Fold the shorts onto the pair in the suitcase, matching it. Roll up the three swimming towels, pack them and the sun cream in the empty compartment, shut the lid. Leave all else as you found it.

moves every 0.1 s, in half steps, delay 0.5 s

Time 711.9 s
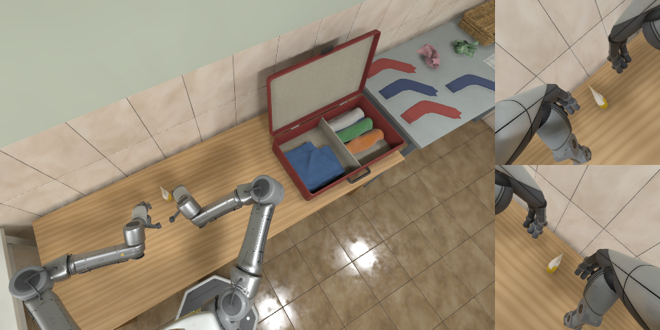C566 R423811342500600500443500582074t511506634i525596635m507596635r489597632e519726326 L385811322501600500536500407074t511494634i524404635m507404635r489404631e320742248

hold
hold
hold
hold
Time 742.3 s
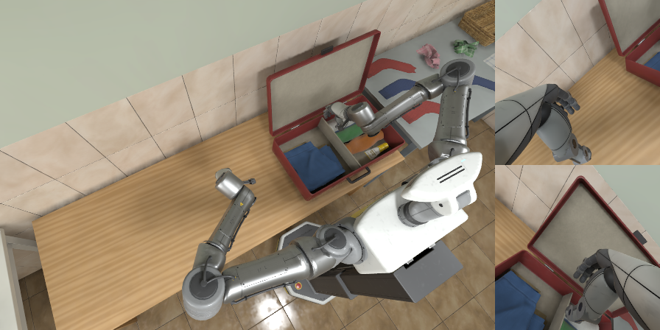C566 R604767431512599507450500587054t513515634i525586635m507586635r489586632e693685424 L483762344508598481536479409074t511494634i524404635m507404635r489404631e475679245

B517546500
B515541500
B512535500
B510529501
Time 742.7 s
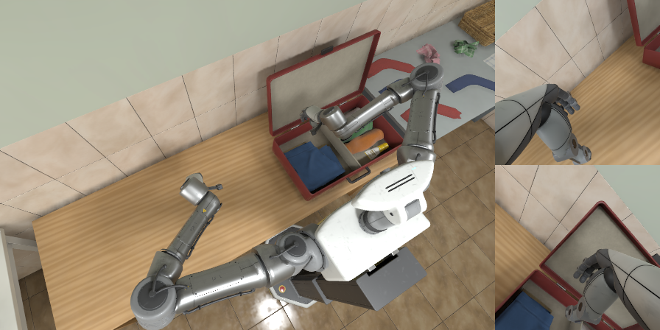C566 R572767425512599507450500587054t513515634i525586635m507586635r489586632e664685419 L451762337508598481536479409074t511494634i524404635m507404635r489404631e447679240

B508524501
B506518500
B504511499
hold
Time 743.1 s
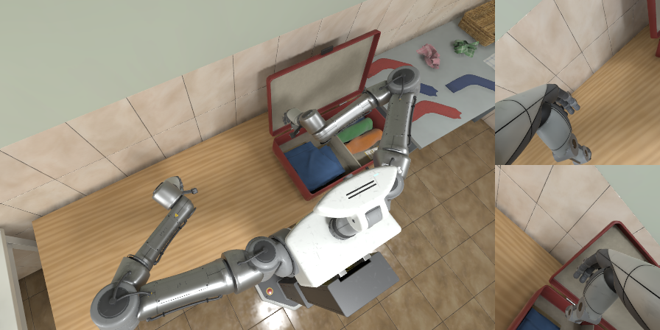C566 R551767422512599507450500587054t513515634i525586635m507586635r489586632e643685415 L431762334508598481536479409074t511494634i524404635m507404635r489404631e425679236

hold
hold
hold
hold
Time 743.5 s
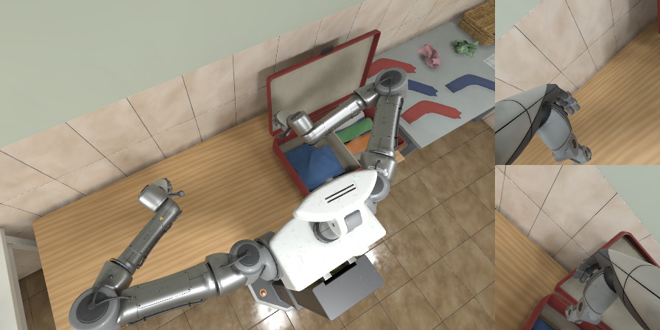C566 R541767420512599507450500587054t513515634i525586635m507586635r489586632e632685413 L421762332508598481536479409074t511494634i524404635m507404635r489404631e414679234

hold
R507488504t501504500i500497500m500497500r500497500
R519476509499500502500t501506500i500495500m500495500r500495500
R531462516i500495500m500495500r500495500
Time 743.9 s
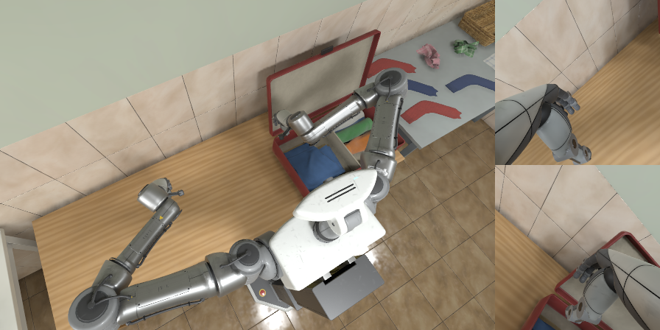C566 R542767420512599507450500587054t513515634i525586635m507586635r489586632e631685413 L421762332508598481536479409074t511494634i524404635m507404635r489404631e413679234

R539452523499500504500t501504500i500495500m500495500r500495500
R545440531498500506500t500504500i500497500m500499500
R550434540t501515497i499491498m500496499
R551432544499500504500t500501500i500499500m500499500
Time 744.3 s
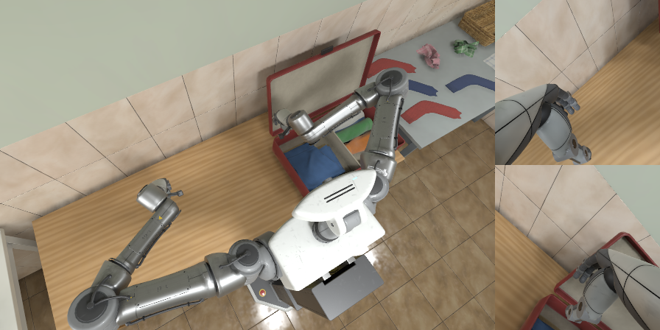C566 R542766421512599507450500587051t513517634i525585635m507584635r489584632e631684413 L420762332508598481536479409074t511494634i524404635m507404635r489404631e413679234

R550436546498500506500
R552440550496500505500e548474457
R552442550497500503500e538478462
R553446551499502504500e536486465
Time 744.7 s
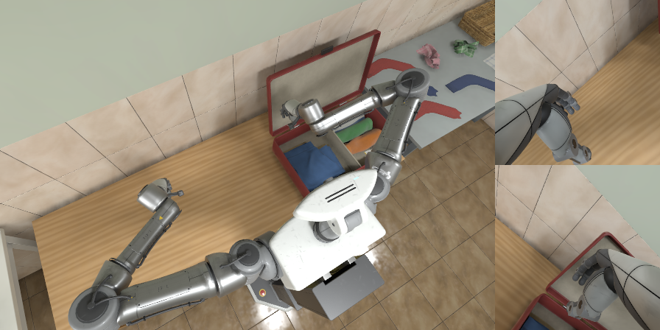C566 R550754427509599505450500587039t514523634i525579635m507579635r489579632e643678406 L421762332508598481536479409074t511494634i524404635m507404635r489404631e413679234

R554450554499502504500
R552454556498500506500
R552454559498500506500
R554454563499500507500
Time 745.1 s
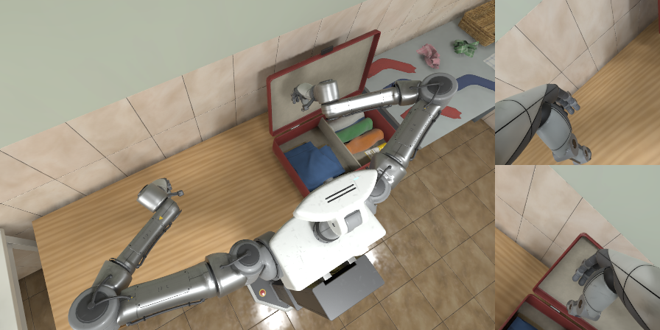C566 R561741438505600503450500586038t514524634i525578635m507578635r489578632e657672396 L421762332508598481536479409074t511494634i524404635m507404635r489404631e413679234

R556456567499500507500
R553458570498500506500
R551462573498500506500
R548466576499502504500
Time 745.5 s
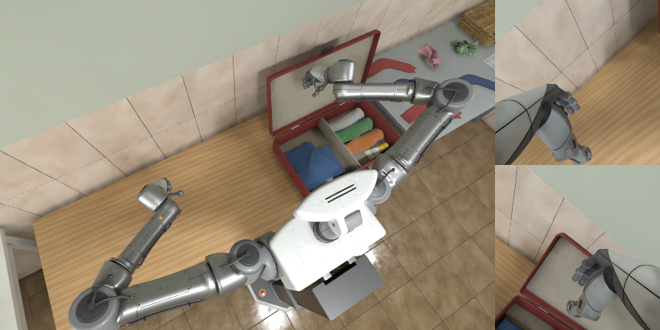C566 R572730450501600500450500587038t514524634i525578635m507578635r489578632e664670388 L421762332508598481536479409074t511494634i524404635m507404635r489404631e413679234

R545472576500502506500
R540480577499500507500e469494526
R537486577498500506500e461496533
R530492579499500504500e451500542
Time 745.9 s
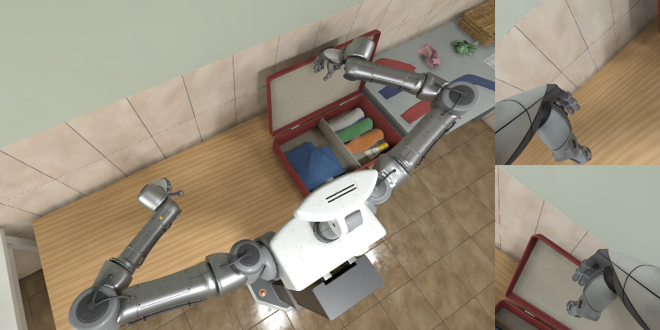C566 R584721465496600498450500586038t514524634i525578635m507578635r489578632e667669386 L421762332508598481536479409074t511494634i524404635m507404635r489404631e413679234

R523500581e443506548
R515502574502502501500e440510548
R509504563500502503500e441514544
R505504546e449516538
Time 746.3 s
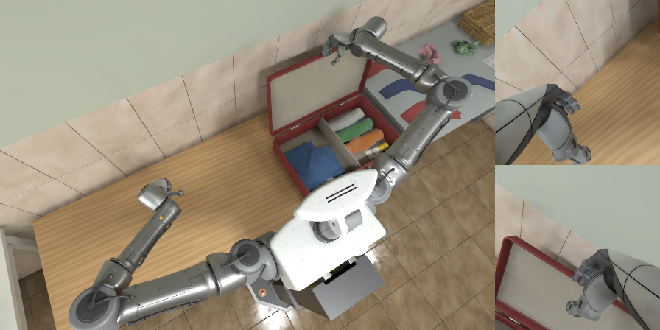C566 R593716483490599496450499586038t514524634i525578635m507578635r489578632e663669389 L421762332508598481536479409074t511494634i524404635m507404635r489404631e413679234

R504504530e460512528
R502500513
hold
hold
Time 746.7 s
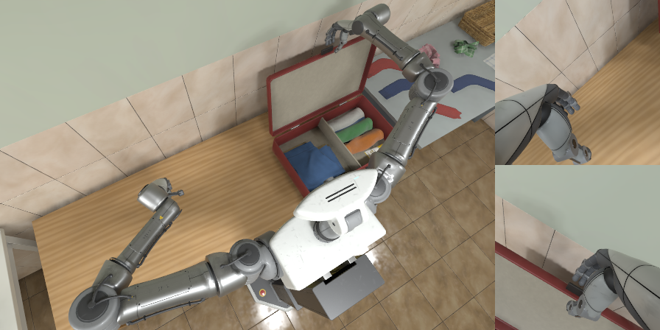C566 R597716500488599495450498587038t514524634i525578635m507578635r489578632e652670398 L421762332508598481536479409074t511494634i524404635m507404635r489404631e413679234

R500498497500500500500
hold
hold
hold
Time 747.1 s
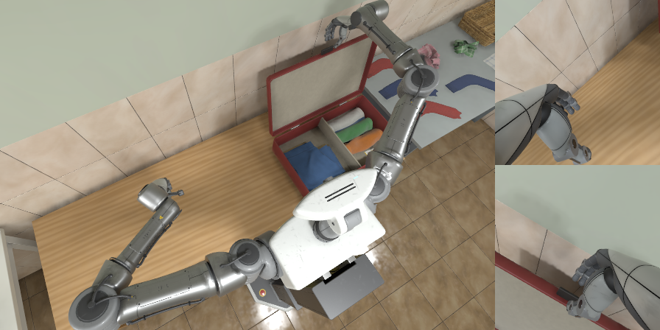C566 R598717507487599495450498587038t514524634i525578635m507578635r489578632e644672404 L421762332508598481536479409074t511494634i524404635m507404635r489404631e413679234

hold
R502494494
R501494493
hold
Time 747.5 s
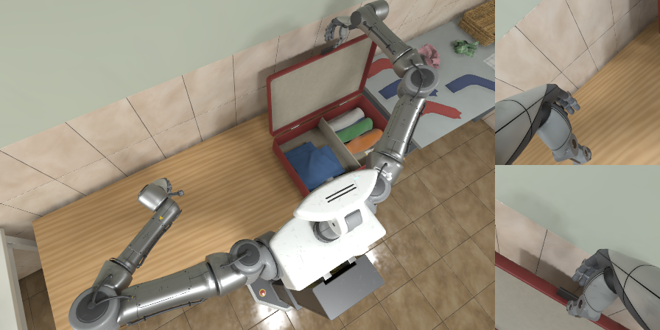C566 R598717507487599495450498587038t514524634i525578635m507578635r489578632e644672404 L421762332508598481536479409074t511494634i524404635m507404635r489404631e413679234

hold
hold
hold
Re501526508
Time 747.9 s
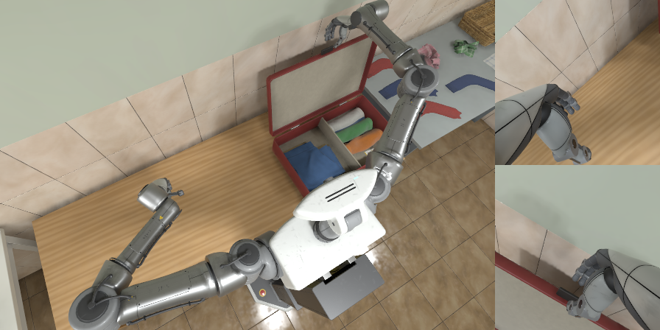C566 R598717507487599495450498587038t514524634i525578635m507578635r489578632e644672404 L421762332508598481536479409074t511494634i524404635m507404635r489404631e413679234

Re505542512
Re504542511
Re500542513
Re497544513
Re493544515
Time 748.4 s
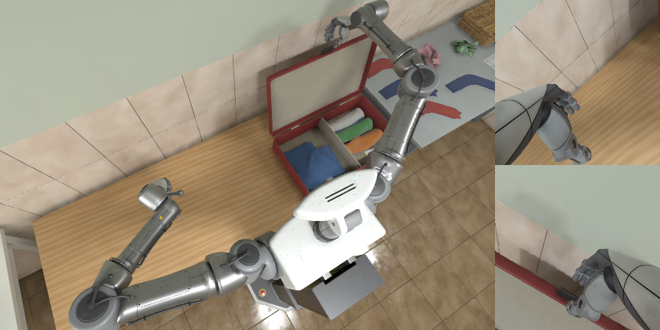C566 R598717506487599495450498587038t514524634i525578635m507578635r489578632e644672404 L421762332508598481536479409074t511494634i524404635m507404635r489404631e413679234

Re490546515
Re488548514
Re483546517
R500498497e478548516
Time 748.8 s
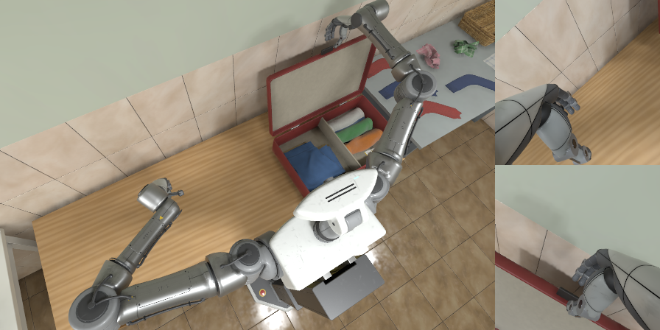C566 R598717506487599495450498587038t514524634i525578635m507578635r489578632e646680405 L421762332508598481536479409074t511494634i524404635m507404635r489404631e413679234

Re473546519
Re470546516
Re466546518
Re457546519 Le498502506
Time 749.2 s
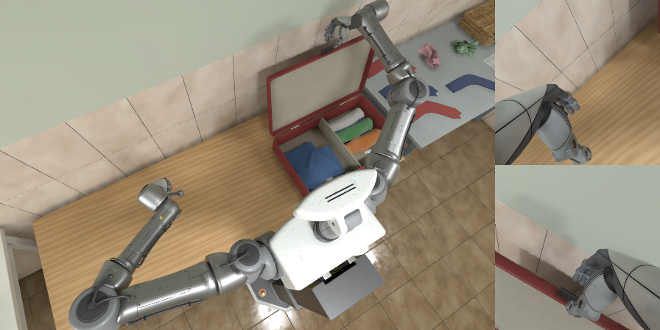C566 R598717506487599495450498587038t514524634i525578635m507578635r489578632e646690407 L421762332508598481536479409074t511494634i524404635m507404635r489404631e413679234

Re454540516
hold
hold
R501496496
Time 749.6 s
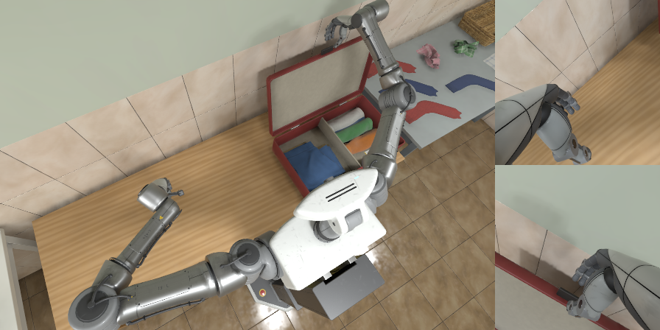C566 R598717506487599495450498587038t514524634i525578635m507578635r489578632e643700410 L421762332508598481536479409074t511494634i524404635m507404635r489404631e413679234

hold
hold
R498502499t500502500i500497500m500498500r500497500
R497508500498500496500t501504500i500495500m500495500r500496500
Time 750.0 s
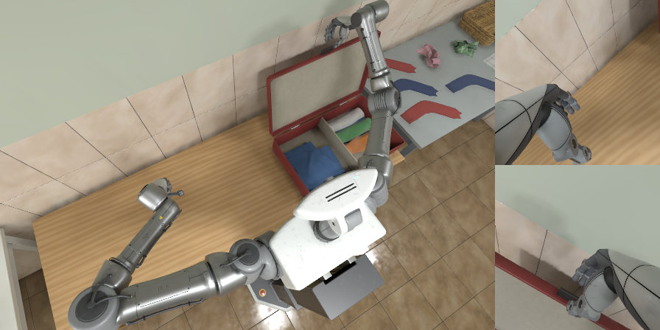C566 R598717506487599495450498587038t514524634i525578635m507578635r489578632e636708413 L421762332508598481536479409074t511494634i524404635m507404635r489404631e413678234

R496514505497500495500t500501500i500499500m500499500
R496518505497500495500t501510498i499495499m500498499
R496524505495502493500t500501500i500499500m500499500
R496528505494502492500t500502500i500498500m500499500
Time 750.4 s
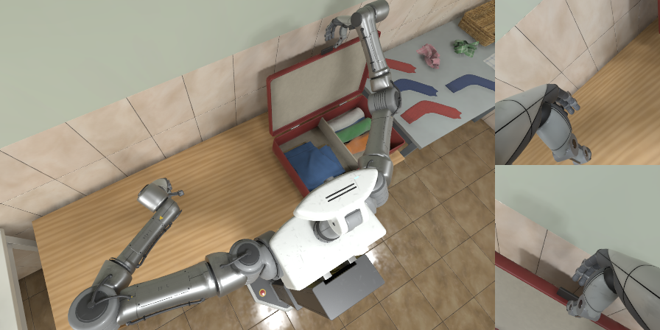C566 R598717506487599495450498587038t514524634i525578635m507578635r489578632e636708413 L421762332508598481536479409074t511494634i524404635m507404635r489404631e413678234

R496530505t500510498i500493499m500496500
R497530503497500497500t500499500i501500500m500501500
R500528500i500502501m500500501
R500522497i500504501
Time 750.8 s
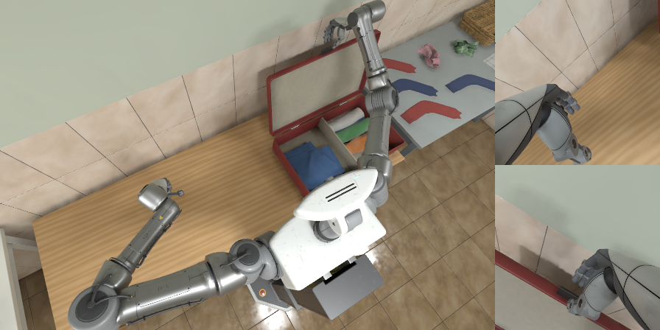C566 R597720508490599492450502587031t515527634i525574635m507575635r489574632e634708414 L421762332508598481536479409074t511494634i524404635m507404635r489404631e413678234

R500516497
R500510497t500499501m500499500
hold
R501500496
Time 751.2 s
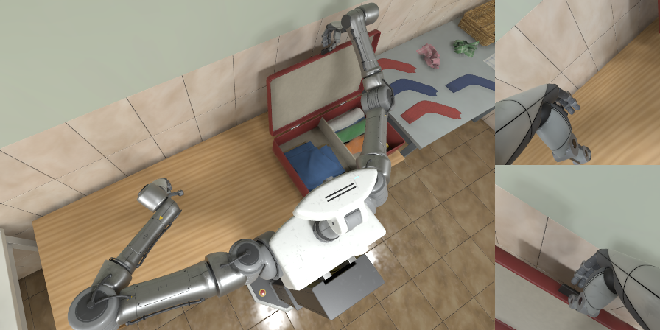C566 R596726509494599489451507587021t516534633i525569635m507573635r489574632e630709415 L421762332508598481536479409074t511494634i524404635m507404635r489404631e413678234

hold
hold
R500500497t500503500i500497500m500497500r500497500
Rt501506500i500494500m500494500r500494500
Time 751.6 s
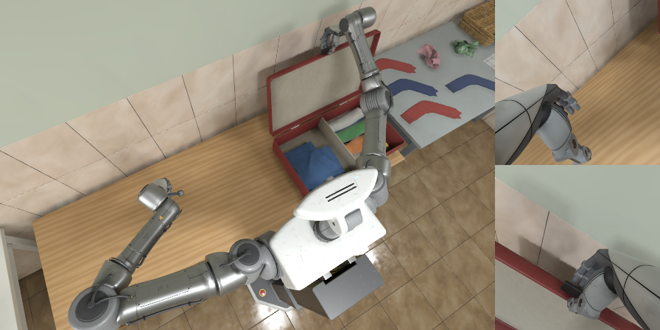C566 R596731510494599488451507587029t515528634i525573636m507574636r489574632e630711414 L421762332508598481536479409074t511494634i524404635m507404635r489404631e413678234

R500502497i500494500
Rt501505500i500494500m500494500r500494500
R500500497t501505500i500494500m500494500r500494500
Rt501505500i500494500m500494500r500494500
Rt501505500i500493500m500494500r499494500
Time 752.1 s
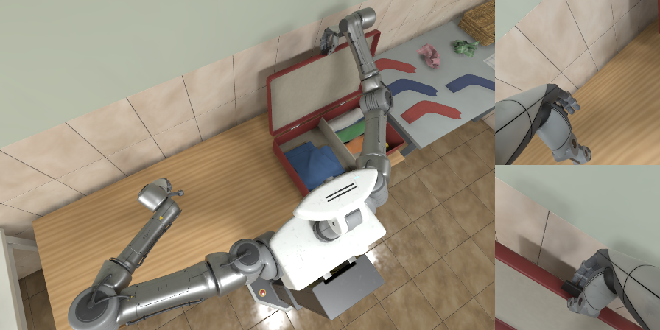C566 R596732510494599488451507587026t515529635i525571636m507571636r489573632e630711414 L421762332508598481536479409074t511494634i524404635m507404635r489404631e413678234

Rt500500499i500493499m500494499r499494500
Rt501508498i499495498m500497498r500493499
Rt502522492i498490495m499495497r500496498
Rt504535485i497485492m499493495r500495498
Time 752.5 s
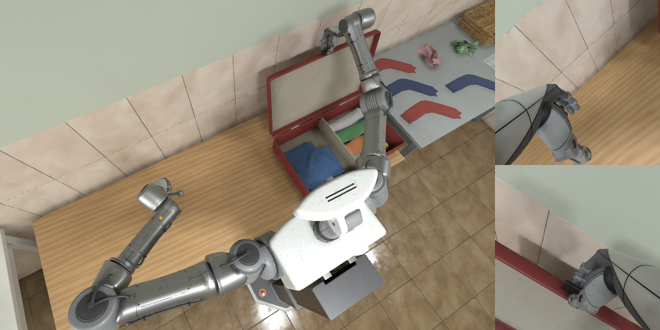C566 R596732510494599488451507587012t516536635i525563636m507564636r489565632e630711414 L421762332508598481536479409074t511494634i524404635m507404635r489404631e413678234

Rt505539482i497482491m499491495
Rt505538483
Rt505537483r501494497
Rt505537483i493482492m500491496r501494497
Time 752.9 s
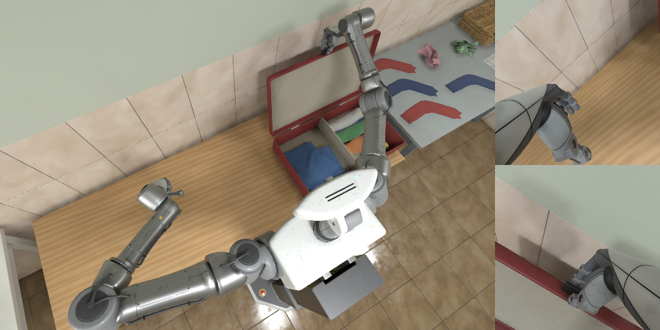C566 R596732510494599488451507587009t516535635i525559636m507560635r488559632e630711415 L421762332508598481536479409074t511494634i524404635m507404635r489404631e413678234

Rt505537483
Rt505537483i492482492r500495498
R506496490506498502500t505537483
R510494482507500504500t505537482
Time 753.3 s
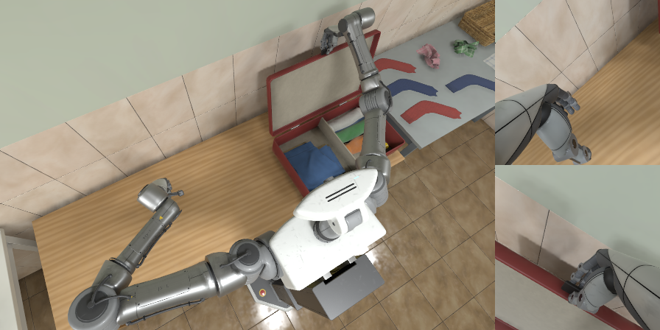C566 R596732510495599488452508587007t516536635i529559635m506560635r488560632e630711415 L421762332508598481536479409074t511494634i524404635m507404635r489404631e413678234

R515492473507500504500t505537483
R519490466509500505500t505537483r500494497
R524488457510500506500t505536483
R529486451512500508500t505537482
R530488447512500508500t505537482
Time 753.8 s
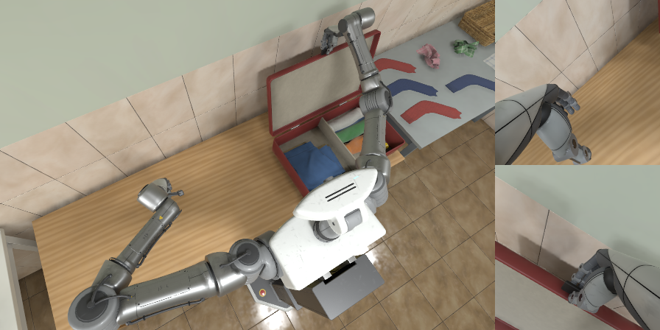C566 R596732509495599489451507587007t516537635i526559635m506560635r489560632e631712414 L421762332508598481536479409074t511494634i524404635m507404635r489404631e413678234

R530488447512500508500t505537483
R529490448512500508500t505537483
R529492448512500508500t505537483
R529494448512498508500t505537483
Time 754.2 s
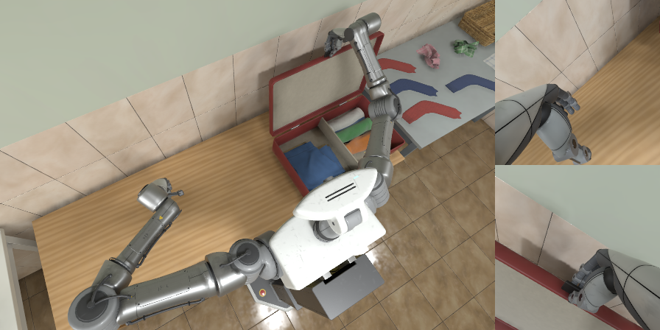C566 R599730503492600494452501587007t516537635i525559635m506560635r489560632e642717409 L421762332508598481536479409074t511494634i524404635m507404635r489404631e413678234

R530494447510498506500t505537483
R529496445510500506500t505537482r500495498
R527498447513500506500t505537482
R527500447513500506500t505537482
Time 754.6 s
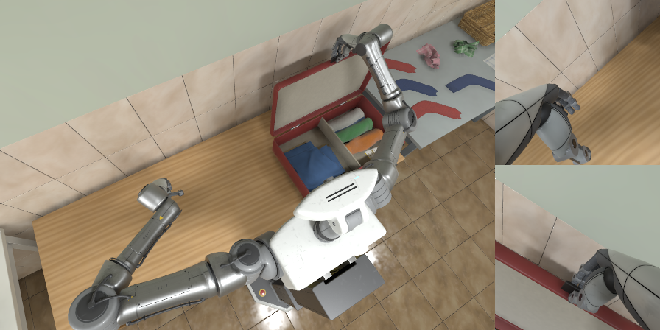C566 R605728492487599503452491587006t516537635i525559635m506560635r489560631e658723399 L421762332508598481536479409074t511494634i524404635m507404635r489404631e413678234

R527500447512500508500t505537482
R527502447510500506500t504537482
R527502447510500506500t504537482e516548453
R526504448510498506500t504537482e514550454
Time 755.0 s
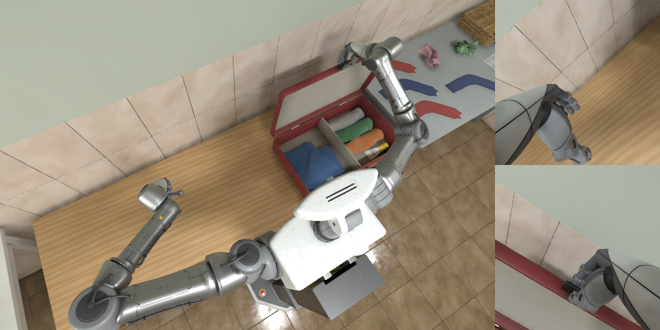C566 R611728482482598511452481586006t516537635i525559635m506560635r488560631e669728388 L421762332508598481536479409074t511494634i524404635m507404635r489404631e413678234

R526506448513498506500t504537482
R527506447510500506500t504533484i496480491m500489495
R527508447510500506500t504533484
R526510448510500506500t504533484m499489495
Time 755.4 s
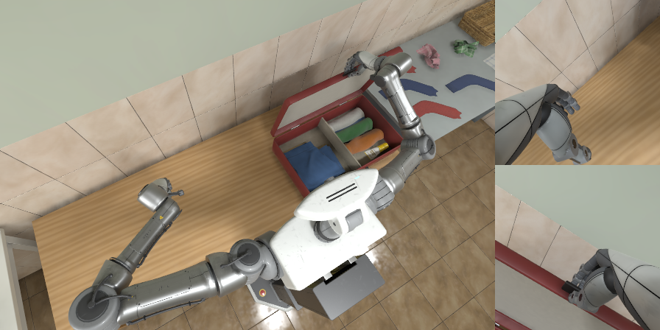C566 R617729473478596519453472584006t516537635i525559635m506560635r488560631e677737376 L421762332508598481536479409074t511494634i524404635m507404635r489404631e412678234

R525512447510500506500t504534484
R525514447512498505500t505535484
R526514448512498505500t505535483
R525516450510500506500t505535483i491481491m500491495
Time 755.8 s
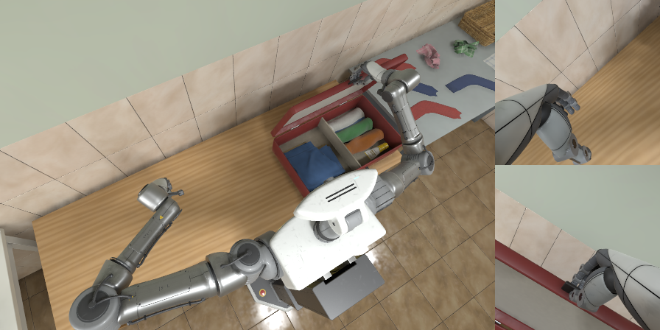C566 R622731462473592528455463581002t517541633i525559635m506559635r488560631e680748364 L421762332508598481536479409074t511494634i524404635m507404635r489404631e413679234

R525518450510500506500t505535483
R525520450510498506500t505536483
R523520452510498506500t505535483
R521518457509500505500t505535483
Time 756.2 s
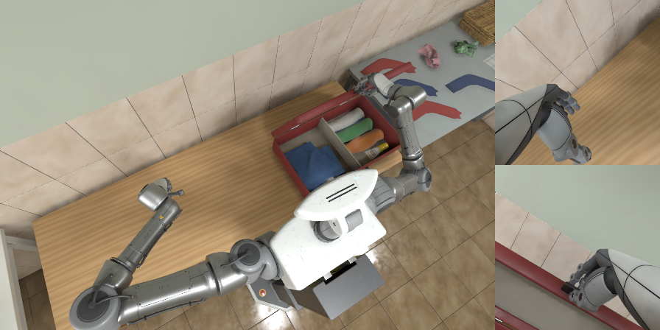C566 R628734452469588535457454578002t517539634i530557635m506558635r488559631e680759350 L421762332508598481536479409074t511494634i524404635m507404635r489404631e413679234

R517514465507500504500t505535483
R514510472t506535483
R508506478504500501500t506535483
Rt506535483
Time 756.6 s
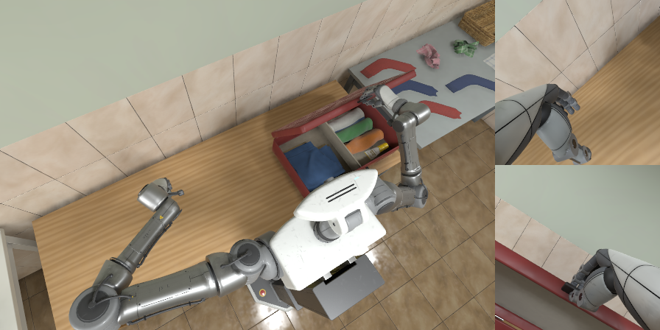C566 R634740441464582544460444572002t517540634i525557635m507558635r488559631e678768336 L421762332508598481536479409074t511494634i524404635m507404635r489404631e413679234

Rt506535483
Rt506535483
Rt506535483
R501494493t506535483
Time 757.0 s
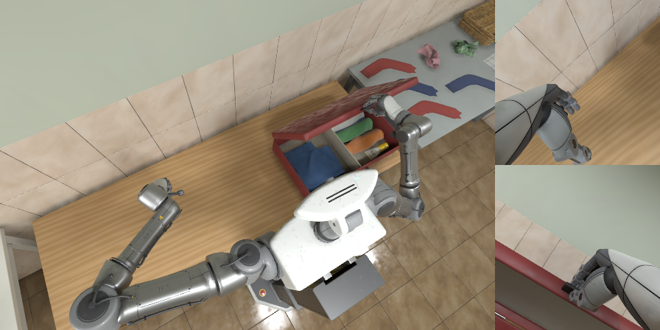C566 R638744435461579548462439569002t517540634i524558635m507558635r488559631e675774325 L421762332508598481536479409074t511494634i524404635m507404635r489404631e413679234

R504498490t506535483
R506502484503500503500t506535483
R510510477505500504500t506535483
R513516469505500504500t506535483r500497499e479520466
R519522463507500504500t506535483
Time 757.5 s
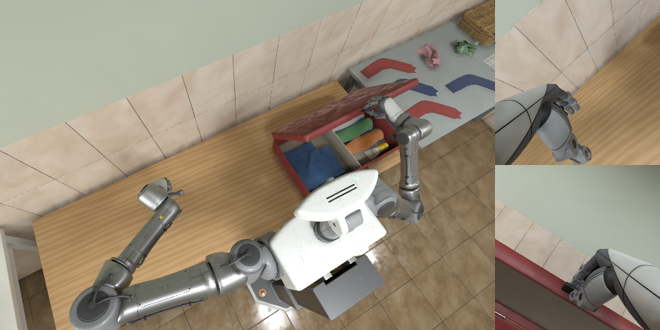C566 R639745434461578550462438568002t517540634i524558635m507558635r488559631e674774323 L421762332508598481536479409074t511494634i524404635m507404635r489404631e413679234

R518526460510500506500t506535483
R520530459510500506500t506535483
R520532459510500506500t506535483
R518534460510500506500t506535483
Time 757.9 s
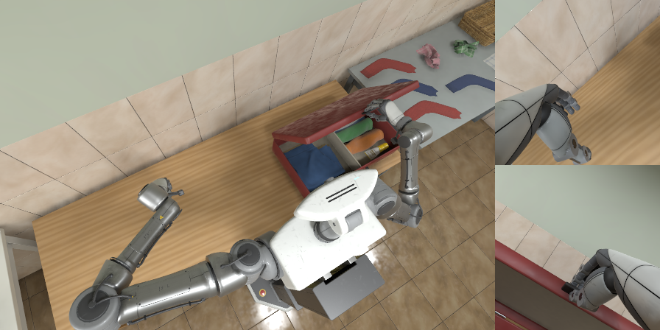C566 R640747431460576551463435566002t517540634i524558635m507558635r488559631e673776319 L421762332508598481536479409074t511494634i524404635m507404635r489404631e413679234

R518536460510500506500t506535482
R517536462510500506500t506535482
R517538462509498505500t506536482
R516538463509498505500t506535483
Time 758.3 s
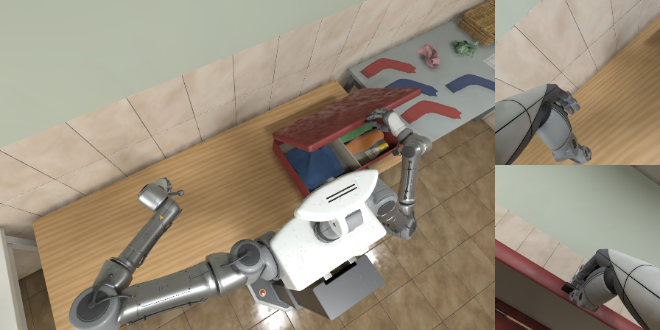C566 R644754423457570557466428561002t517540634i524557635m507558635r488559631e666781308 L421762332508598481536479409074t511494634i524404635m507404635r489404631e412679234

R517540465509500508500t506535483
R516540466509500508500t506536482
R513540466509500505500t506536482
R515542468509498505500t506536482
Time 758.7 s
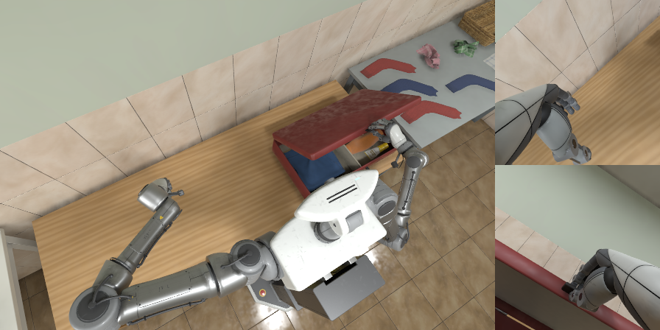C566 R648762416454562563470422554002t517540634i524557635m507558635r488559631e658785297 L421762332508598481536479409074t511494634i524404635m507404635r489404631e412679234

R513544469509498505500t506536482
R512544471510500506500t506536482
R512544471510500506500t506536482
R511546472509498505500t506536482
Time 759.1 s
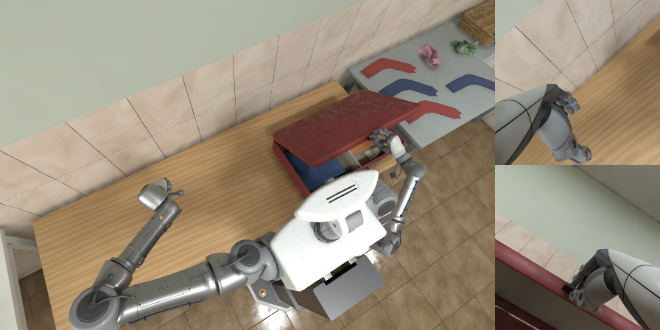C566 R652770411451555567473417549002t517539634i524557635m507558635r488559631e649789292 L421762332508598481536479409074t511494634i524404635m507404635r489404631e412679235

R509546474509498505500t506536482
R511548475509498505500t506536482
R510548477509500505500t506536482
R508548478509500508500t506536482
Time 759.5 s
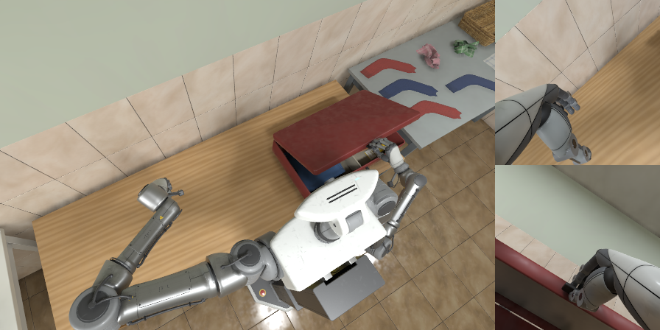C566 R655781404449546572477411540002t517539634i524557635m507558635r488559631e641792290 L421762332508598481536479409074t511494634i524404635m507404635r489404631e412679235

R507548480510498506500t506536482
R507550480509498505500t506536482
R507552482509498505500t506536483
R506552484509498505500t506536483
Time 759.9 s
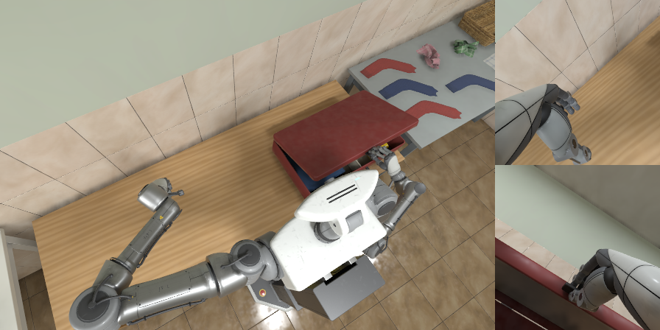C566 R658792400447538576481408533002t517539634i524557635m507558635r488558631e636794291 L421762332508598481536479409074t511494634i524404635m507404635r489404631e412679235

R506552484508500507500t506536483
R505552485508500507500t506536482m499491496r501498500
R505550488509498505500t506537482
R502544491507498504500t506537482
